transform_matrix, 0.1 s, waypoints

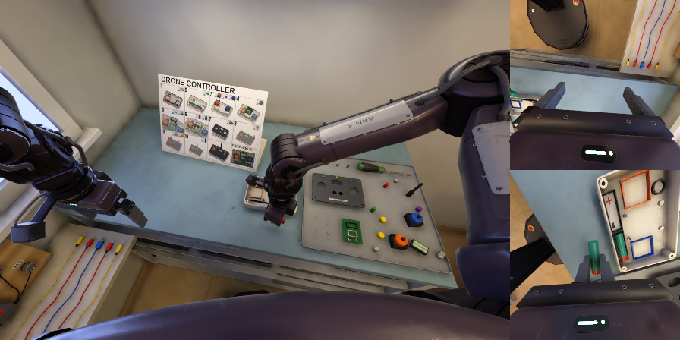R 380 -97 59, 0 0 -100, 87 -50 0, 16. L 338 281 231, 0 0 -100, 24 97 0, 110. Base. Head -5 53. Camera 128 -6 647, 60 -6 -80, -9 -100 0
right matrix: 0.499 0.866 0.003 0.380 0.866 -0.499 -0.003 -0.097 -0.001 0.004 -1.000 0.059; gripper: 0.016
left matrix: -0.971 0.241 -0.005 0.338 0.241 0.971 -0.001 0.281 0.004 -0.002 -1.000 0.231; gripper: 0.110
base: 0.000 0.000 0.000
head: -0.091 0.923

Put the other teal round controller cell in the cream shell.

right matrix: 0.510 0.860 -0.003 0.379 0.860 -0.510 -0.001 -0.097 -0.003 -0.002 -1.000 0.060; gripper: 0.000
left matrix: -0.970 0.242 -0.003 0.339 0.242 0.970 0.001 0.282 0.003 0.000 -1.000 0.232
base: 0.013 0.047 -0.046
